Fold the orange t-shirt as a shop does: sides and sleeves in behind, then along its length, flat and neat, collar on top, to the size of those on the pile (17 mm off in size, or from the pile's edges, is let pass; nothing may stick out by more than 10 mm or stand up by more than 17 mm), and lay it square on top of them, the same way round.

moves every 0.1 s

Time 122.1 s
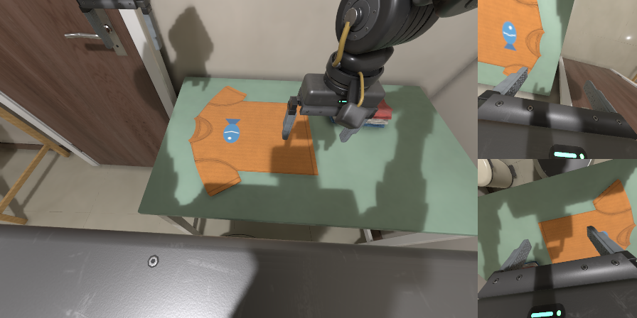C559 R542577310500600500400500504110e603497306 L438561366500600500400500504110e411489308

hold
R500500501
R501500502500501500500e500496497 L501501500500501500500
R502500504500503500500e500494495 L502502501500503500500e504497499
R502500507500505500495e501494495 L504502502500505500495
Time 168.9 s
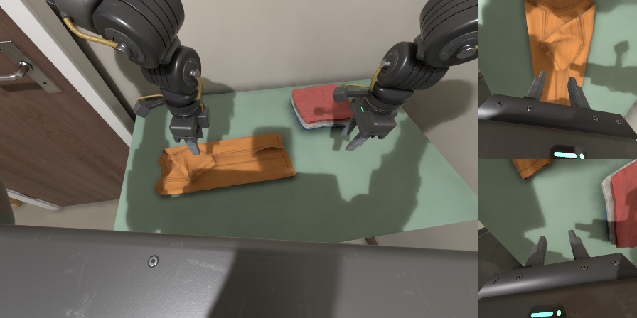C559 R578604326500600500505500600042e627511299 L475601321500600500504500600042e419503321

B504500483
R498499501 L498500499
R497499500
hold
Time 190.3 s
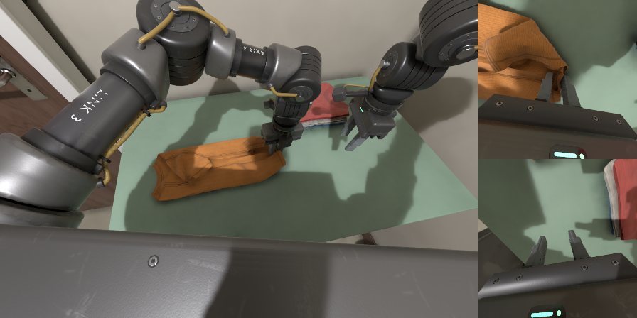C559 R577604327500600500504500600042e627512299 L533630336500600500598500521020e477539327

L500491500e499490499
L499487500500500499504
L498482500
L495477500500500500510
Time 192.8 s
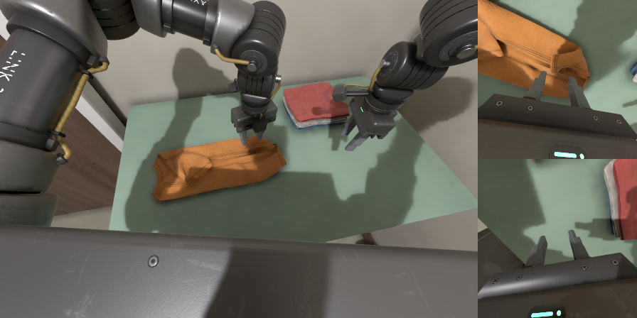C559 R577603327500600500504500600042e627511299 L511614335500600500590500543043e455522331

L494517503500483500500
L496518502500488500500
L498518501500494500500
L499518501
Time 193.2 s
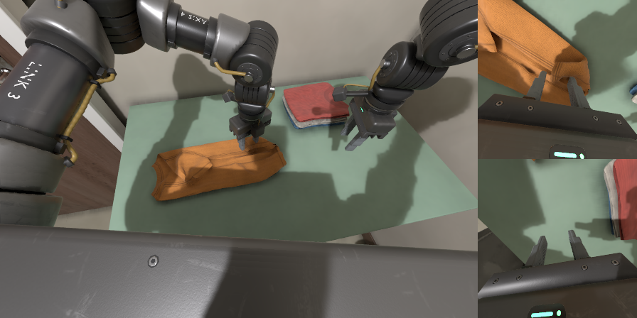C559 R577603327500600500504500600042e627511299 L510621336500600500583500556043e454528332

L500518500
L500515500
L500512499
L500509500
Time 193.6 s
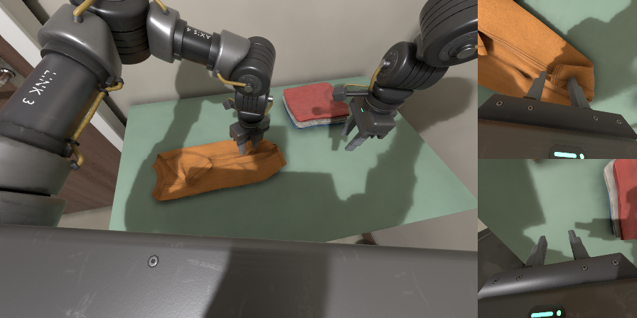C559 R577603327500600500504500600042e627511299 L510628336500600500583500556043e454533333

L500506500
hold
hold
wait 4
L500500500500500500494
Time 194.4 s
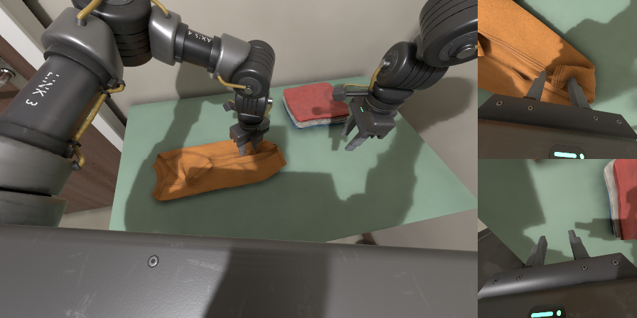C559 R577603327500600500504500600042e627511299 L510629336500600500583500556043e455534334

hold
hold
L500500500
L500500500500500500495
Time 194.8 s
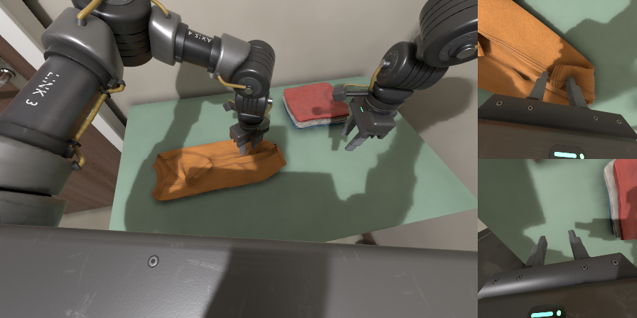C559 R577603327500600500504500600042e627511299 L510629336500600500583500556037e455534334

L501500500
L501500500500500500495
hold
L500500501
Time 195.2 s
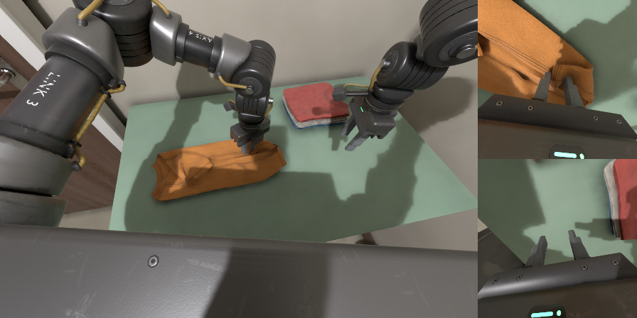C559 R577603327500600500504500600042e627511299 L510629336500600500583500556027e455534334

hold
hold
L500500499500500500493
L501500500
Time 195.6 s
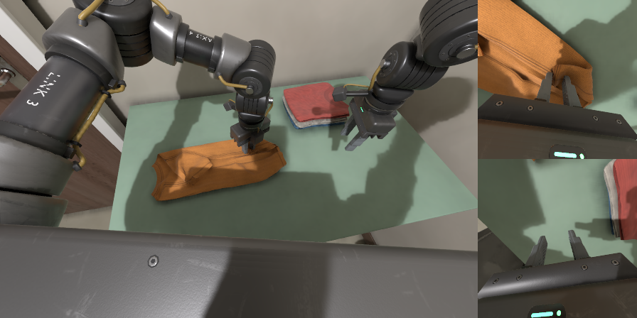C559 R577603327500600500504500600042e627511299 L510629337500600500583500556021e455534333

hold
hold
L500500500500500500496
hold
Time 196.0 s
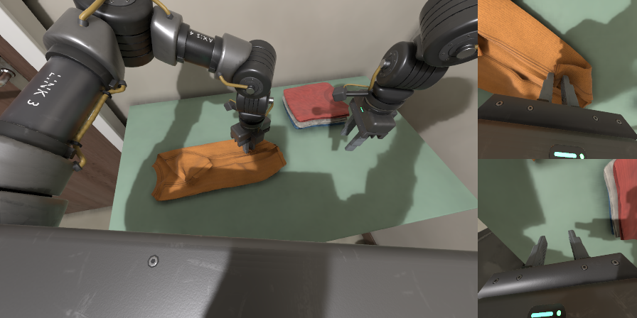C559 R577603327500600500504500600042e627511299 L511629337500600500583500556016e455535333

L500500500500500500495
L501500500
hold
hold
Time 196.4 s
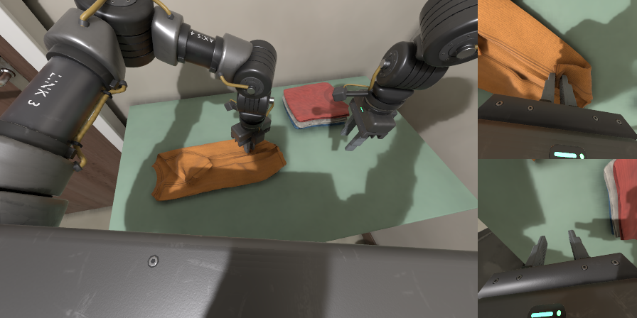C559 R577603327500600500504500600042e627511299 L511629337500600500583500556011e456535333

L500499500500500500496
hold
L500500501500500499504
hold
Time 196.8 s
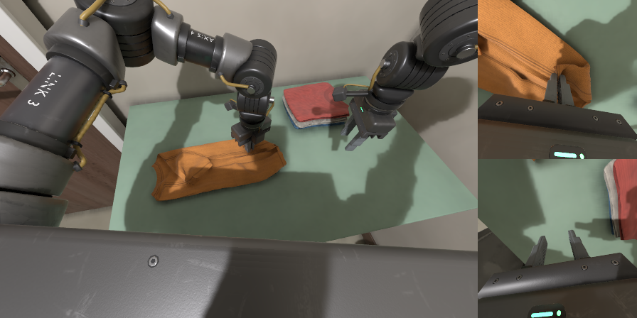C559 R577603327500600500504500600042e627511299 L511629337500600500583500556004e455535333

L500500500
hold
L500500500500500501495
L501500500
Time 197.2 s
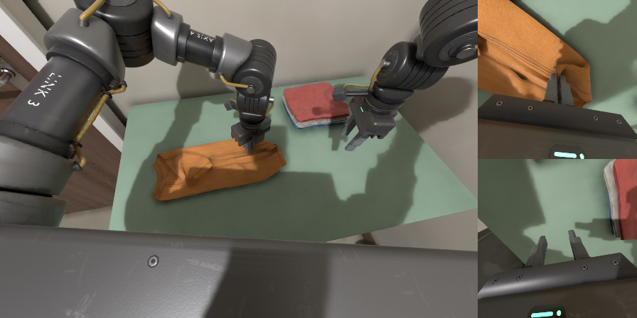C559 R577603327500600500504500600042e627511299 L511629337500600500583500556002e455535333

hold
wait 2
L500500501
hold
hold
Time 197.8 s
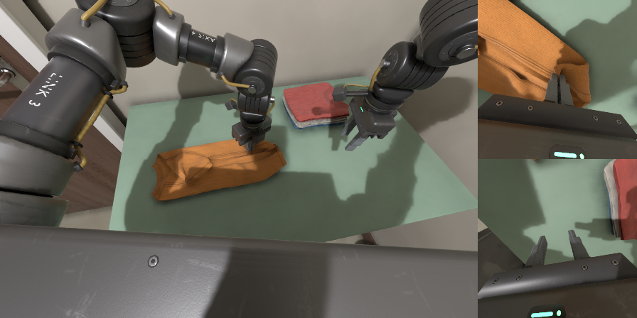C559 R577603327500600500504500600042e627511299 L511629337500600500583500556002e456535333

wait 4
L500499500
L500498500500499500500
L501496500500498500500
L501495500500498500500
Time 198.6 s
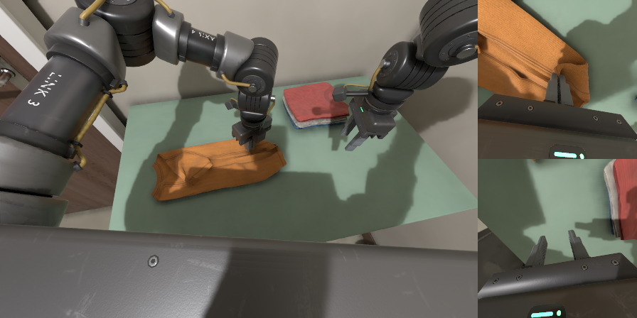C559 R577603327500600500504500600042e627511299 L512628337500600500582500557002e456534333

L501493501500497500500
L501492502500497500500
L502490502500496500500
L503490502500495500500e502491498
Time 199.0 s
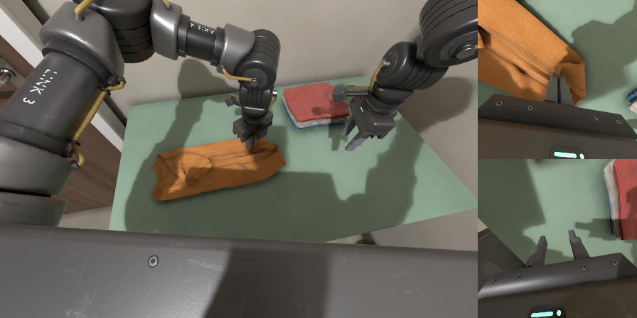C559 R577603327500600500504500600042e627511299 L512625338500600500579500561002e456532333

L504489502500494500500
L505489503500492500500
L506488505500489500500
L507487506500487500500
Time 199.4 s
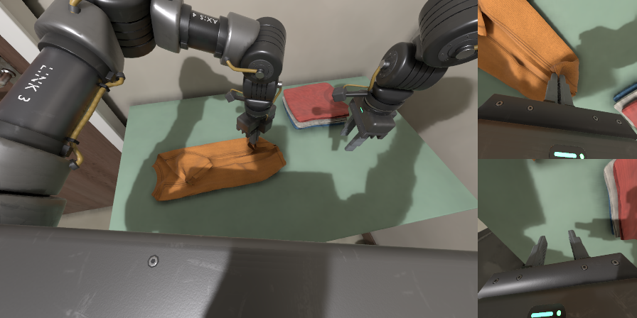C559 R577604327500600500504500600042e627512299 L515620340500600500570500571002e458530332

L509486507500485500500e508488495
L510487508500484500500e511485493
L511489509501484500500e512490494
L511491510500484500500e511497496
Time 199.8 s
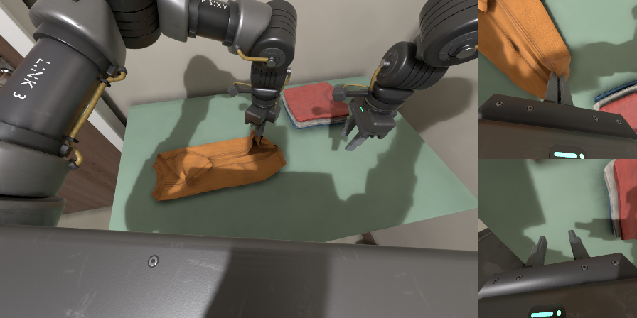C559 R577603327500600500504500600042e627511299 L518615343500600500555500584002e462525330

L511495511500483500500
L511498513500482500500
L511500514500481500500
L511501515501481500500e516499494
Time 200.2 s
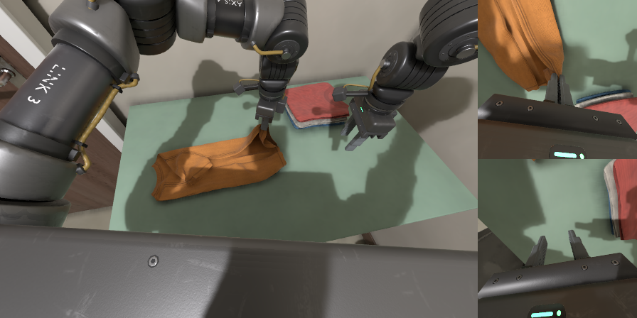C559 R577603327500600500504500600042e627511299 L523614349500600500528500596002e467527329

L510502515501481500500e516499494
L506501515501482500500
L502502514500484499500
L499504512500486499500
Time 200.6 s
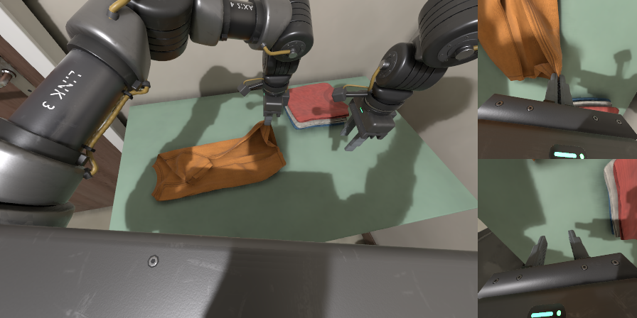C559 R577604327500600500504500600042e627512299 L526615355500600500504500600002e473528327

L498505511500488500500
L498506510500490500500
L498507509500492500500
L497508509501492500500
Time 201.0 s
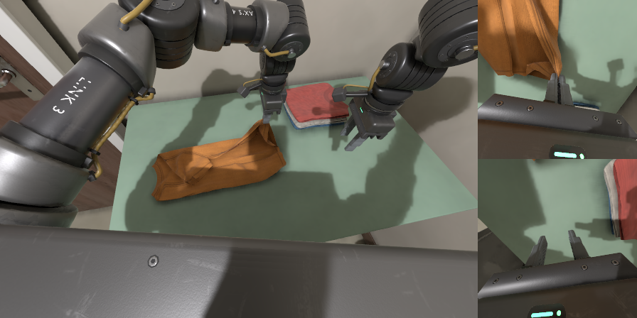C559 R577604327500600500504500600042e627512299 L525618359500600500489500599002e474532328

L497508508501493500500
L498507507500494500500
L499506506500495500500
L499505504500496500500
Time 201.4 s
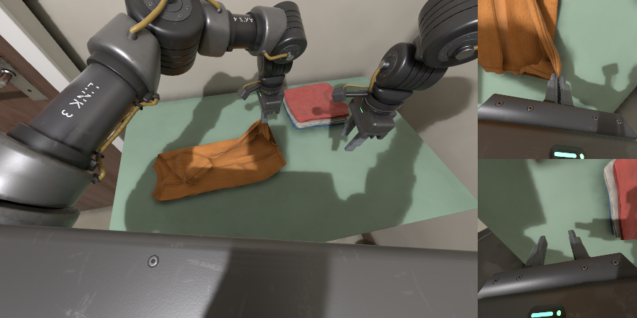C559 R577604327500600500504500600042e627512299 L524621362500600500481500598002e475535328

L499503502500497500500
L499502502
hold
hold
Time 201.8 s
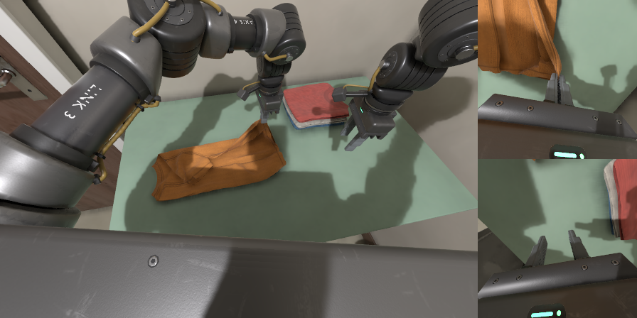C559 R577604327500600500504500600042e627512299 L524622363500600500479500598002e475536328

hold
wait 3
L501500499
L502499498501500500500
L503499496
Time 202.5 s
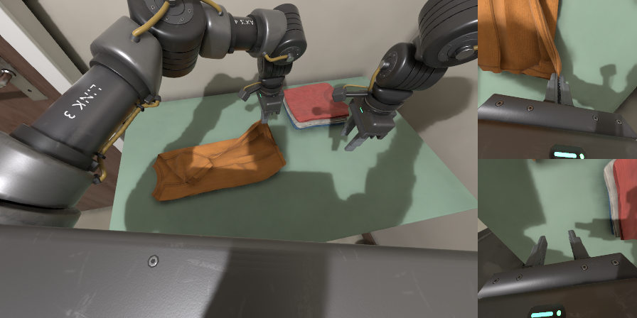C559 R577604327500600500504500600042e627512299 L524622362500600501479499598002e475536328

L503499495502500501500
L504499494503500501500
L506499492504500501500
L506499491504499501500
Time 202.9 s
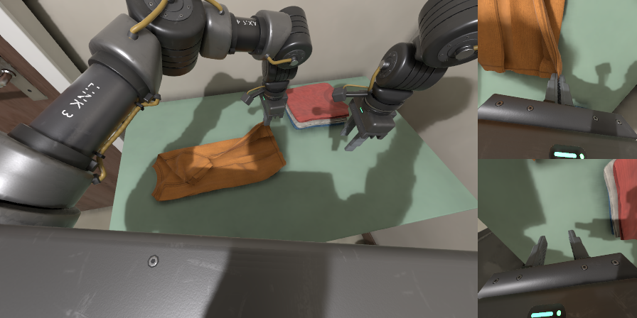C559 R577604327500600500504500600042e627512299 L526621359499600506479494598002e475535327

L506500490505499501500
L506501489507500501500
L506502487509500501500
L505503487509500502500
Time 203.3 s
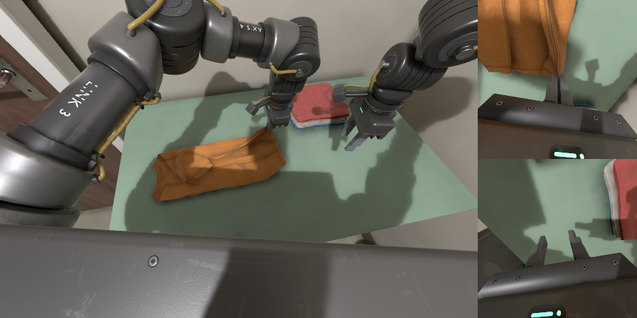C559 R577604327500600500504500600042e627512299 L529622354497599516479484596002e476534327

L505505487509500502500
L504507488510500502500
L503508489510500502500
L502508490509500502500e514500493
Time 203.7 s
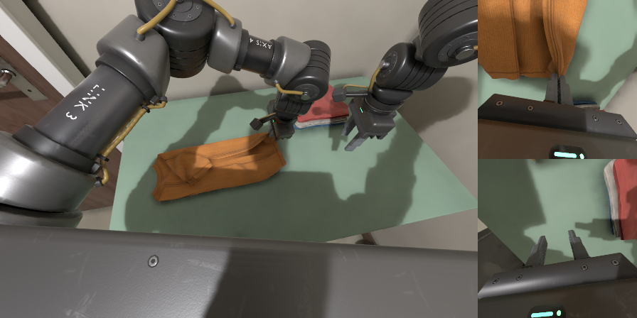C559 R577604327500600500504500600042e627512299 L531625350494595529480470593002e479534325

L502509490509500502500
L502508491507500502500
L502507492505500501500
L501506494504500501500
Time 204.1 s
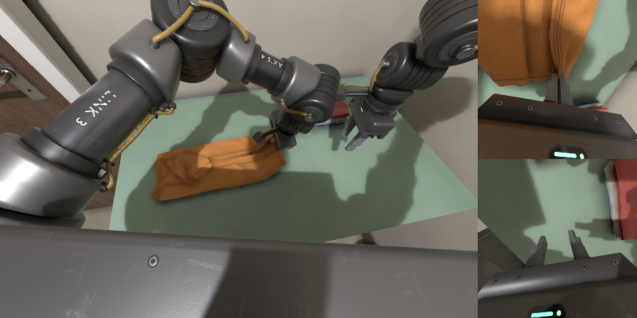C559 R577604327500600500504500600042e627511299 L532628346492592538480461590002e484535323

L499505495504500501500
L499503496
L500501497502500500500e501504500
Le500505501
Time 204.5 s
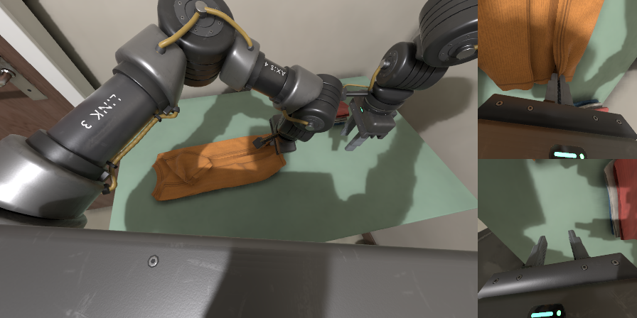C559 R577603327500600500504500600042e627511299 L531629345491591542481458588002e486536322

L500501500
hold
hold
hold
L500499499499500500510
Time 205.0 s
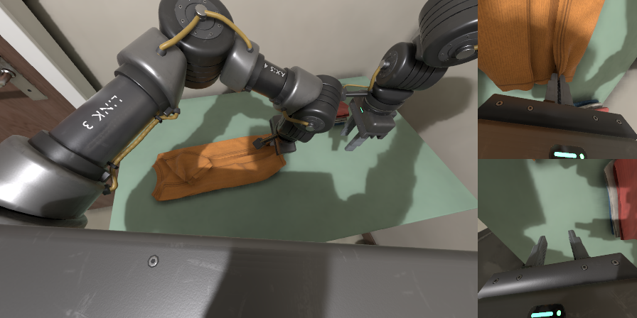C559 R577604327500600500504500600042e627512299 L531630345491590542481457588002e486537323

L500499499497500500513
L500500500495500499500
L500501500492500498500
L499501499491500498500
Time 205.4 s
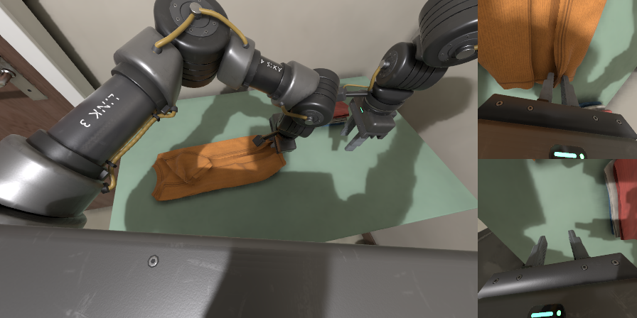C559 R577604327500600500504500600042e627512299 L532630345492593535480464591015e484538324

L500500499491500498500
L501500497490500498500e493496503
L501501495489500497500e494492502
L501501493488500497500
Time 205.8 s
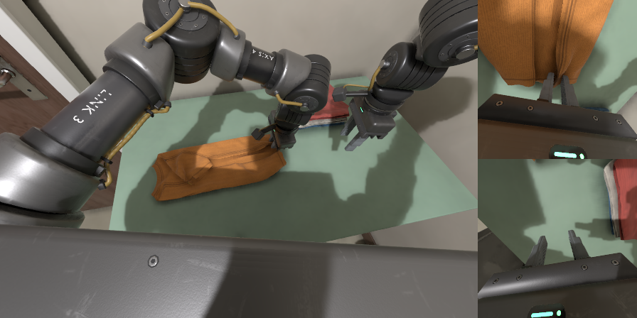C559 R577604327500600500504500600042e627512299 L532630343495598521479478595015e480536325

L501500492488500497500
L502500491489500498500
L502499492490500498500
L502497492492500498500
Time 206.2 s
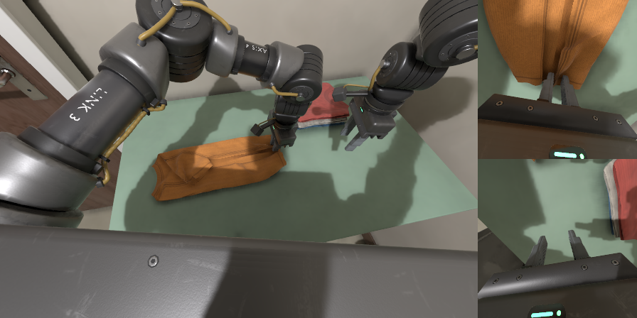C559 R577604327500600500504500600042e628512299 L533630340498600507479493597015e478537327

L501493494494500499506
L500489494
L501485494499500500515
L501484492
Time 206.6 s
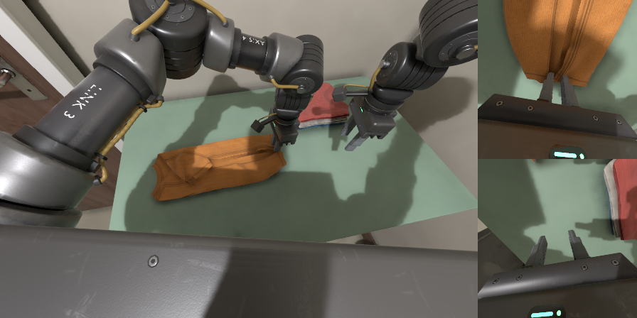C559 R577604327500600500504500600042e627511299 L533626338500600500479500598015e477535327

L501484490500500500520
L500487488
L500491488500500500515
L500495489e500492498
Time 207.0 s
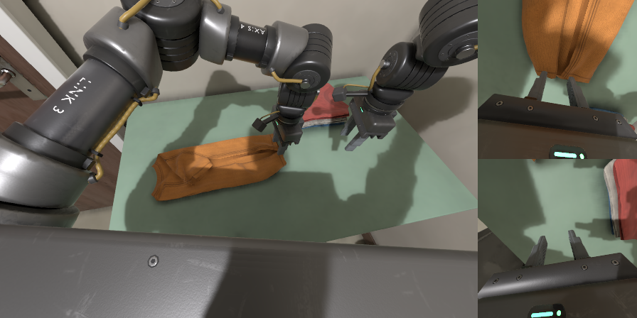C559 R577604327500600500504500600042e627512299 L533620333500600500479500598040e476532327

L501498491e502491497
L500499494
hold
hold
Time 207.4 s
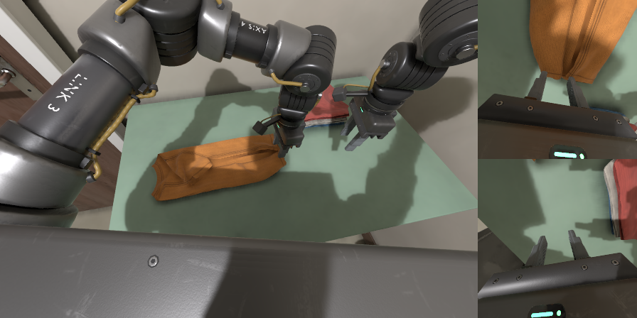C559 R577604327500600500504500600042e627512299 L533620330500600500479500598040e476529326

hold
L500502500501500500500
L500503500501500500496
L500506499502500500500
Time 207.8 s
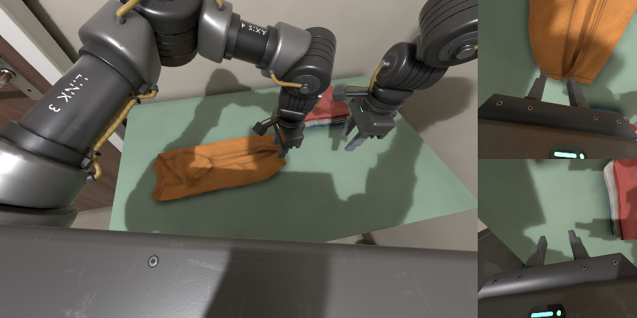C559 R577604327500600500504500600042e627512299 L533620330500600501479499598040e476530326

L500509500503500501492
L500512499504500501500
L500513500504500501500
L499513499
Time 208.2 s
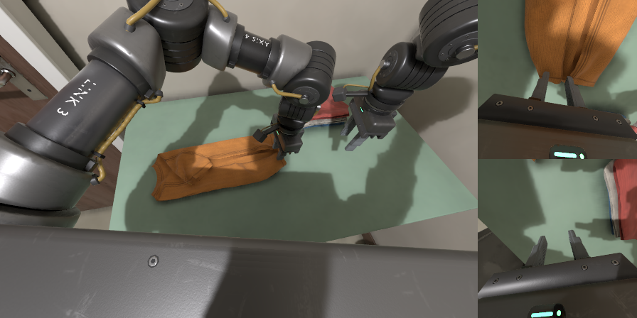C559 R577604327500600500504500600042e627512299 L533625330499600506479494598032e478532326

L499513500501500500500
L500512500
L500510500
L500508500
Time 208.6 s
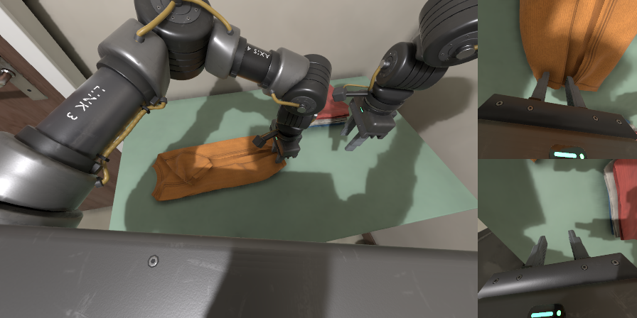C559 R577604327500600500504500600042e627512299 L533630330499600507479493598032e479536326

L500505500
L500502500501500500497
hold
hold
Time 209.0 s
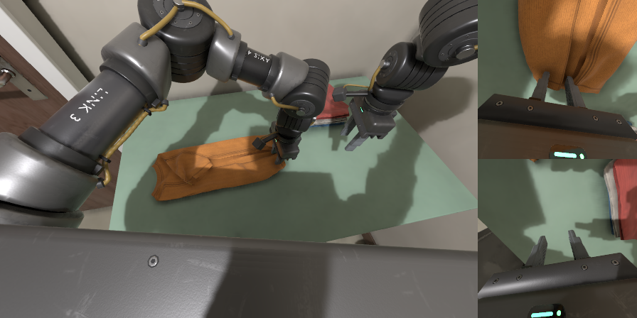C559 R577604327500600500504500600042e627512299 L533631330499600507479493597029e479537326

hold
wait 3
L499500500500500500503
L500500500500500500497
hold
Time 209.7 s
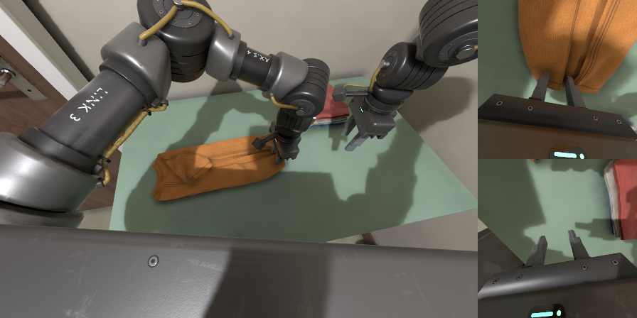C559 R577604327500600500504500600042e627512299 L533631330499600507479493597031e479537326

L500500499500500500490
L500500498
L500500498500500500496
L500500498
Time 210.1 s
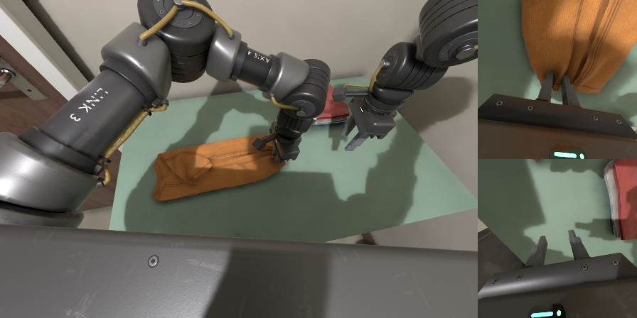C559 R577604327500600500504500600042e627512299 L534631330499600507479493597018e479537326

L500500498500500500496
L500500498
L501500498500500500496
L501500498
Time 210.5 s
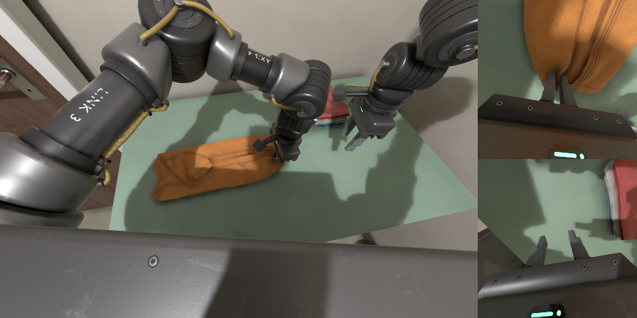C559 R577604327500600500504500600042e627512299 L534631329498600507479493597010e479537326

L500500498500500500497
L500500498
L500499498
L500499497
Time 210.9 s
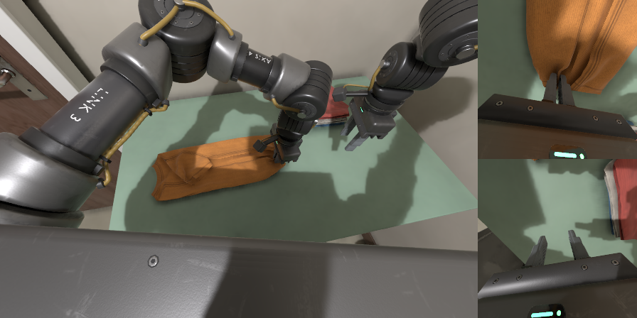C559 R577604327500600500504500600042e627512299 L534631328498600507479493597006e479537326

hold
L501500498
L501499498
hold
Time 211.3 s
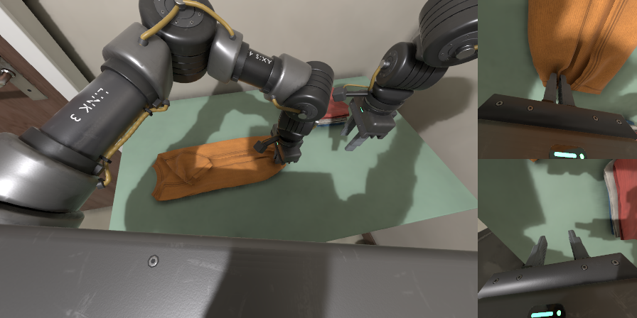C559 R577604327500600500504500600042e627512299 L534631327498600507479493597006e480537326

hold
L500500499500500500495
hold
hold
hold
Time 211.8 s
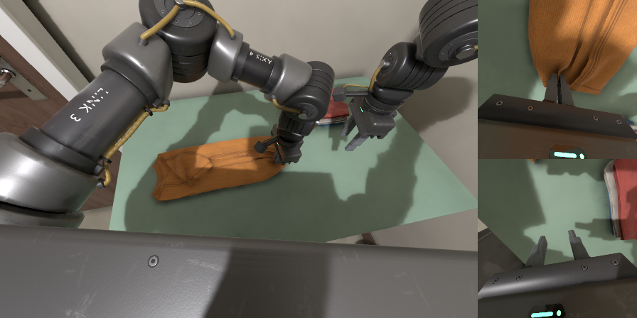C559 R577604327500600500504500600042e627512299 L534631327498600507479493597004e480537326

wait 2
L500499500
L500498500
L500495499
L500493498499500500500
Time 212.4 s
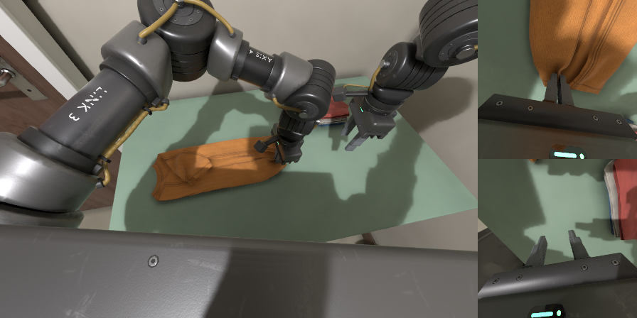C559 R577604327500600500504500600042e627512299 L534629327498600507479493597004e480536326

L500491497
L500490497
L500489496
L500488494499500500500
